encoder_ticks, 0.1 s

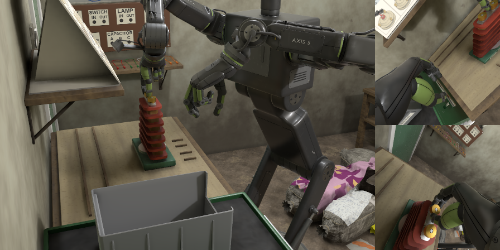R joints 120 2 -123 75 125 -109 173, 458 -87 219, 0 -2 -100, -43 -90 2, 18, tips 15 32 124, 24 64 125, 6 65 124, -10 43 56, -22 42 51. L joints 113 63 -98 111 95 -62 15, 476 217 254, -1 0 -100, -82 58 0, 35, tips 15 -22 125, 24 -72 125, 6 -72 125, -10 -40 66, -21 -39 60. Torso joints 465. Base. Camera 1092 956 630, -55 -73 -40, -80 61 -1
3418,2069,643,2902,3467,807,4016,18,15,32,124,24,64,125,6,65,124,-10,43,56,-22,42,51,3339,2763,931,3315,3134,1341,2222,35,15,-22,125,24,-72,125,6,-72,125,-10,-40,66,-21,-39,60,465,0,0,2048

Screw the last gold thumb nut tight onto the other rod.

3419,2069,645,2906,3466,809,4013,4,15,34,123,24,63,125,6,65,124,-11,43,55,-22,42,51,3339,2764,931,3314,3134,1341,2221,35,15,-22,125,24,-71,125,6,-72,125,-10,-41,65,-22,-40,59,465,0,0,2048
